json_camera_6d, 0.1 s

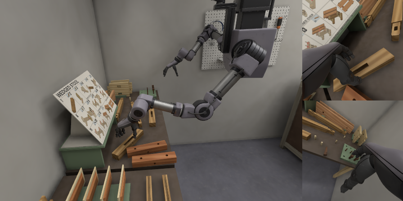R 182 -234 1467, 5 91 40, -98 -3 20, 96, tips 15 -12 123, 26 105 124, 5 106 125, -16 106 122, -40 102 103. L -130 197 917, 5 91 41, 88 16 -46, 66, tips 15 -6 124, 24 -87 125, 5 -88 125, -14 -88 122, -37 -88 109. Base. Camera 1416, -5 -91 -40
{"right": {"position": [0.182, -0.234, 1.467], "rotation": [-0.197, 0.406, -0.892, -0.979, -0.031, 0.202], "gripper": 0.096, "thumb": [0.015, -0.012, 0.123], "index": [0.026, 0.105, 0.124], "middle": [0.005, 0.106, 0.125], "ring": [-0.016, 0.106, 0.122], "little": [-0.040, 0.102, 0.103]}, "left": {"position": [-0.130, 0.197, 0.917], "rotation": [0.479, -0.381, 0.791, 0.876, 0.155, -0.456], "gripper": 0.066, "thumb": [0.015, -0.006, 0.124], "index": [0.024, -0.087, 0.125], "middle": [0.005, -0.088, 0.125], "ring": [-0.014, -0.088, 0.122], "little": [-0.037, -0.088, 0.109]}, "base": [0.000, 0.000, 0.000]}

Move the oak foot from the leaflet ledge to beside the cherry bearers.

{"right": {"position": [0.182, -0.234, 1.467], "rotation": [-0.197, 0.406, -0.892, -0.979, -0.031, 0.202], "gripper": 0.096, "thumb": [0.015, -0.012, 0.123], "index": [0.026, 0.105, 0.124], "middle": [0.005, 0.106, 0.125], "ring": [-0.016, 0.106, 0.122], "little": [-0.040, 0.102, 0.103]}, "left": {"position": [-0.129, 0.202, 0.919], "rotation": [0.478, -0.380, 0.791, 0.877, 0.155, -0.455], "gripper": 0.066, "thumb": [0.015, -0.006, 0.124], "index": [0.025, -0.087, 0.125], "middle": [0.005, -0.088, 0.125], "ring": [-0.015, -0.088, 0.122], "little": [-0.037, -0.088, 0.109]}, "base": [0.000, 0.000, 0.000]}
